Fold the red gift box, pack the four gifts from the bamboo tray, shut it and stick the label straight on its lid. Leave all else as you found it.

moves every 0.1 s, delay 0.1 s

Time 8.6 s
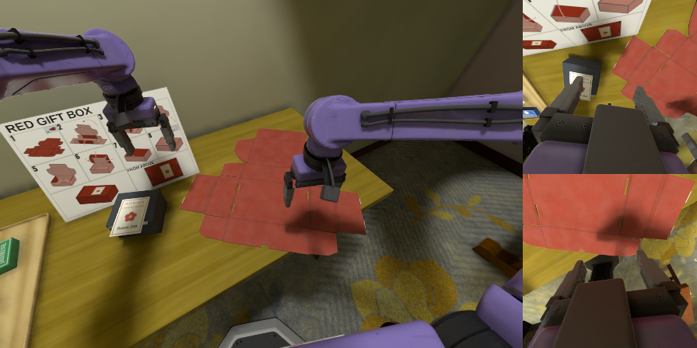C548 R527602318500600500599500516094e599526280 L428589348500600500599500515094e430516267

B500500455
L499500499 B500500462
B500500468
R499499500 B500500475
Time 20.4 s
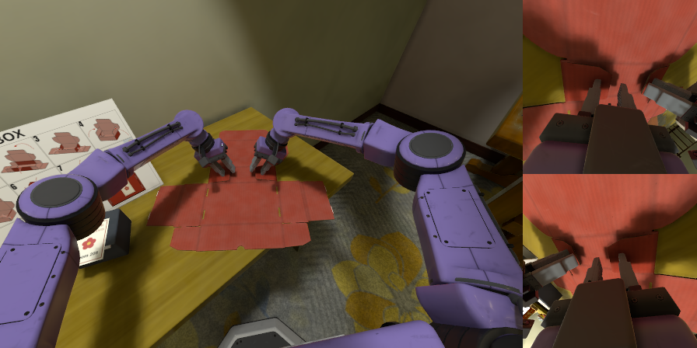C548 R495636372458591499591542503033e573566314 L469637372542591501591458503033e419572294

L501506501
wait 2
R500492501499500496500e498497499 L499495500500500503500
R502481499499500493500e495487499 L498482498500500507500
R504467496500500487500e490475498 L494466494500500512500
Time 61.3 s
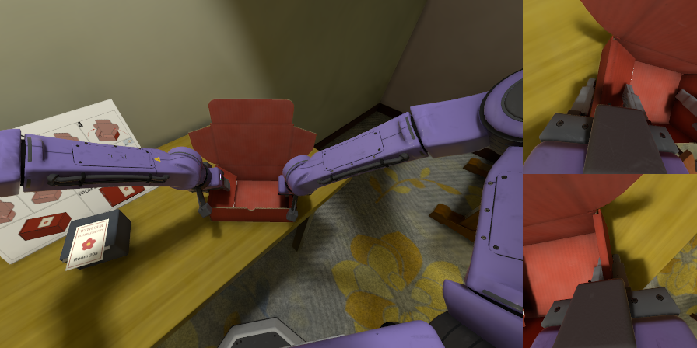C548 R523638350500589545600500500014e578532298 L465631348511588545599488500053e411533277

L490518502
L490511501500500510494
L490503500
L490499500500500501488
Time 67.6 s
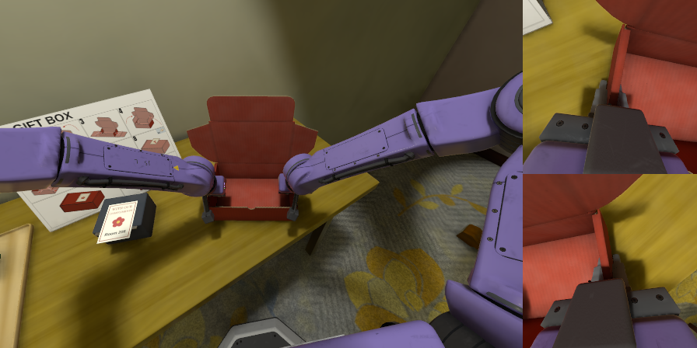C548 R523635350501588547600500499014e577529298 L462635348500589546600501499014e414532275

B494500560
B495500547
L502499500 B497500530
R501500499
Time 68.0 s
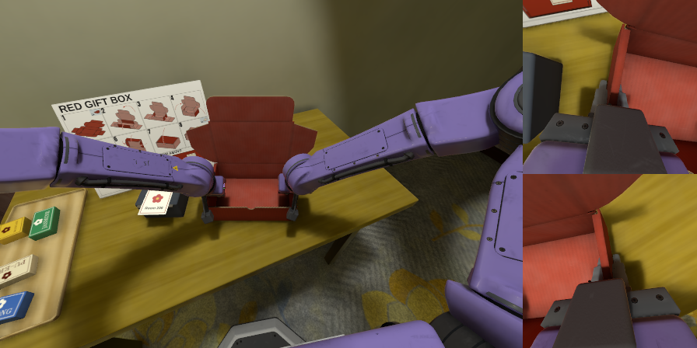C548 R523635350501588547600500499014e578529297 L461635348500589546600500499014e415532277

R502501500 L504499501
hold
hold
hold
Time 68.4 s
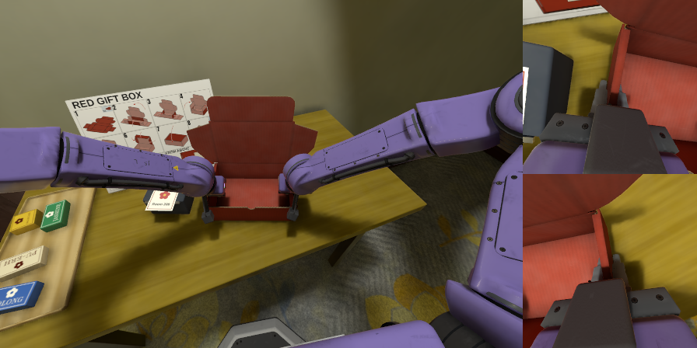C548 R523635349500588547600500499014e579529296 L462635348500589546600501499014e415532278

hold
hold
R501501492 L502500493
R502501484 L503500484501501499500
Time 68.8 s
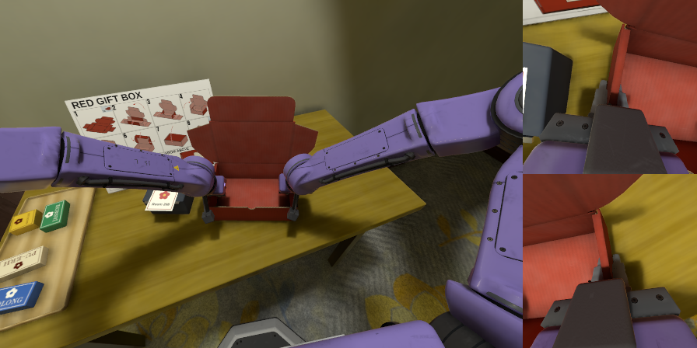C548 R523635350500588547600500499014e579529296 L462635348500589546600501499014e416532278

R503501472499501500500 L504501472
R504502464 L506501464
R504506463e503495494 L506504464e500490491
R503509469 L505507469
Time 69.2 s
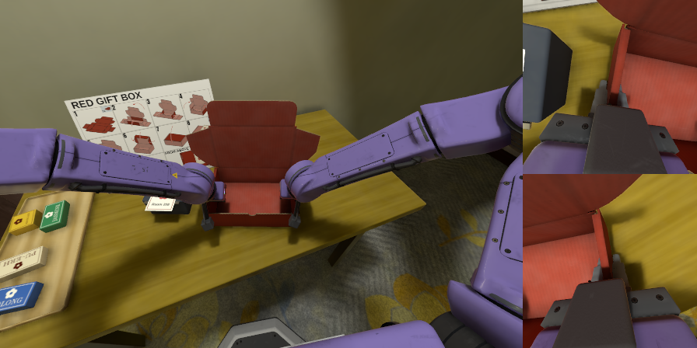C548 R524635342501588547600500499014e579527294 L463636340500589546600500499014e417528275

R501508479 L504507480
R500506489 L502505489
hold
hold
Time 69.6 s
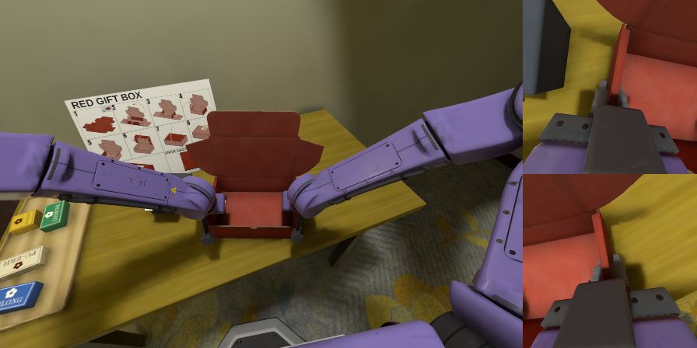C548 R525637336501589546600500499014e580527294 L463637334500589546600500499014e416528275

hold
L502502498502501499500
R500502498500500500522 L502501499502501499522
R501500500 L503499504
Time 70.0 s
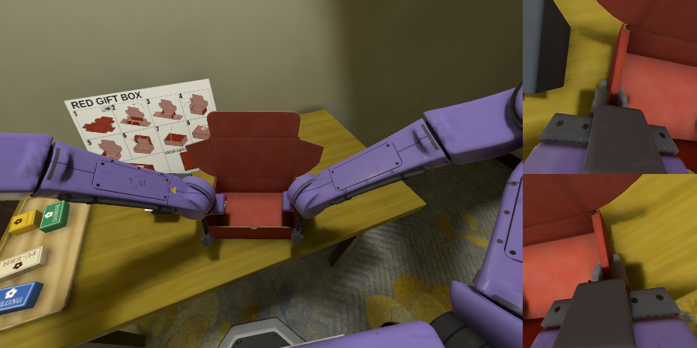C548 R525637336501589546600500499014e580527294 L464637334500589545600500499019e416528275

R501496502499499500512 L502496509502499500503
R501486501497499500500 L502486508499499500500
R500472498493499500500 L501473503495499500500
R500455491489500500500e522485475 L501456494490500500500e483487481
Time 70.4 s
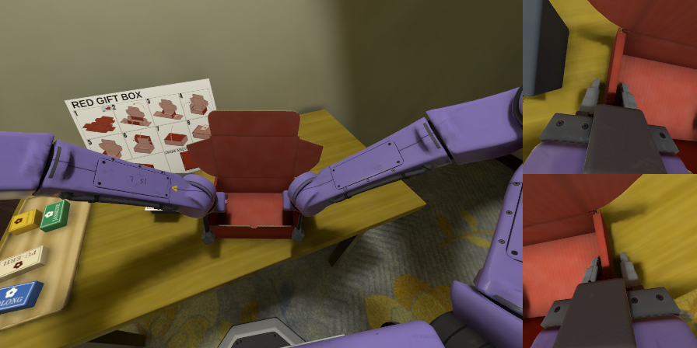C548 R525635336501590544600500499037e582525292 L464635336501589545600500499037e416527274

R500442486484500501497e531488471 L500444486486500500504e475489477
R506440485482500503500e543498470 L494442483484502500500e469493476
R516446487481499507487 L485448484484506501504e466499477
R533460491481497512500 L467464488487511502500e458508477
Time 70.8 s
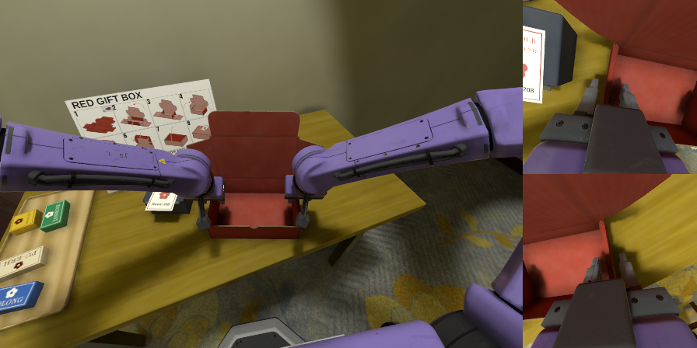C548 R526619333500595530600501499022e593524283 L464620333500595533600500499045e408524267

R549473496482497517488 L449480493490516502503e450516476
R559482499483496520500e583575465 L436492495493519503500e446524474
R563488500484497521493e575591466 L429499497495521503503e446528472
R557491501486497519500e557589470 L426501497496521503500e450531470
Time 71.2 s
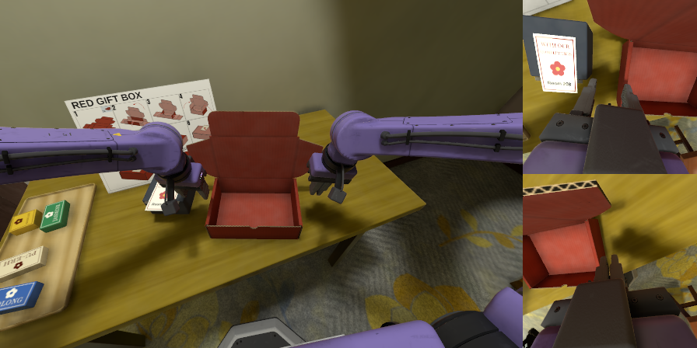C548 R540610332483598512598517500000e617542273 L449613330503597523599501483051e393530259

R549495501488498516500e537573476 L425502497496522503504e455531469
R533498500 L424502497496521503500e461531470
R519499500 L424502497496522504503e467530472
L424502497496521504500e472529474
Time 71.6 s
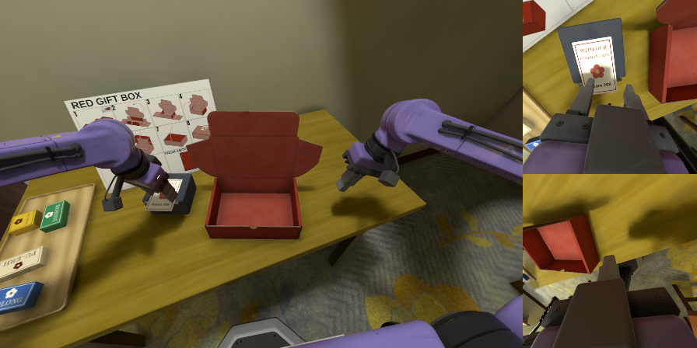C548 R554608332466594500594534500000e626560267 L427613329505598518592503461058e379539250

R503500500499500500500 L424503497496521504504e476528476
L424502498496521504500
L424502498496522504503
L424502498496522504500
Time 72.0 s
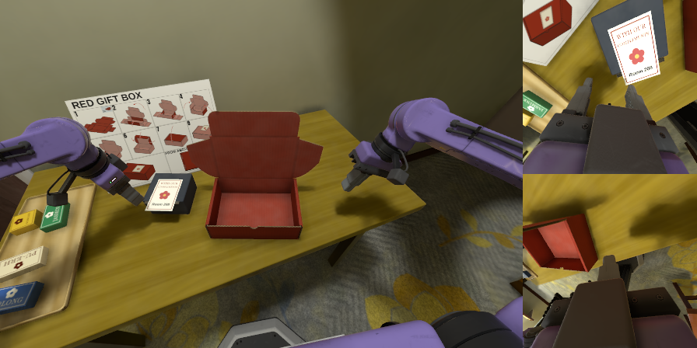C548 R555608332466594499594534499000e626561266 L405613329505599513581504442065e373547243

L424502497496522504503
L424504497497521504500
L425507497497521503500e494516497
L425511497497521503500e496515502
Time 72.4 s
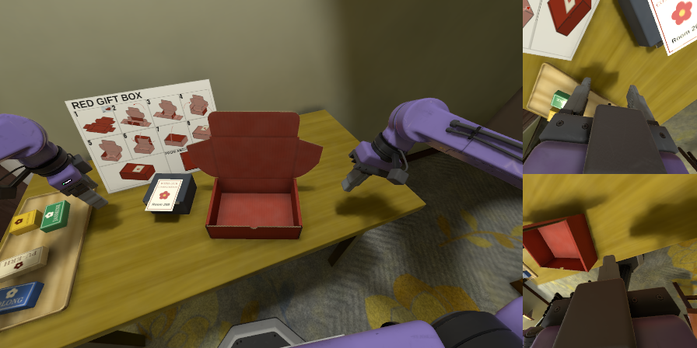C548 R555608332466594499594534499000e626561267 L382614328504600508566503425068e371552240

L426516497496521504500e498515507
L427521498496520504500
L430524498497520504500
L438524498497517503500
